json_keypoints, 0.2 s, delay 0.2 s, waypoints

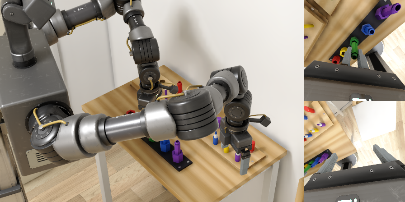R 563 -320 213, 0 0 -100, 0 -100 0, 110. L 437 54 116, 1 0 -100, -68 -73 -1, 19. Base. Camera 7 -1245 1316, 24 73 -64, 93 -35 -5
{"right": {"points": [563.6, -319.8, 332.9, 563.5, -254.8, 212.9, 563.4, -384.8, 212.9]}, "left": {"points": [436.3, 54.2, 236.4, 424.1, 40.0, 116.3, 450.4, 68.4, 116.5]}, "base": [0.0, 0.0, 0.000]}

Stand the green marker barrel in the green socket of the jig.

{"right": {"points": [563.6, -319.8, 332.8, 563.5, -254.9, 212.8, 563.5, -384.9, 212.9]}, "left": {"points": [438.0, 54.3, 218.5, 427.0, 41.9, 98.5, 449.2, 65.9, 98.4]}, "base": [0.1, 0.0, 0.000]}
